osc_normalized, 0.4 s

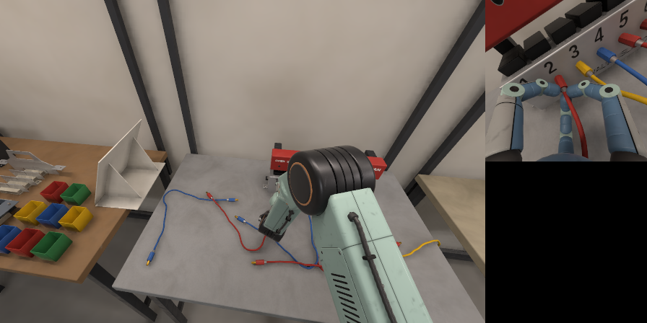R 621 117 914, 90 -24 -37, -44 -49 -75, 7, tips 0 -18 133, 9 4 133, -6 3 133. Base. Camera 52 222 1565, 75 11 -66, 14 -99 0

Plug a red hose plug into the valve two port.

[0.077, -0.003, 0.022, 0.000, 0.000, 0.000, 1.00, 0.000, 0.000, 0.000, 0.000, 0.000, 0.000, 0.000, 0.000, 0.000, 0.000, 0.000, 0.000]
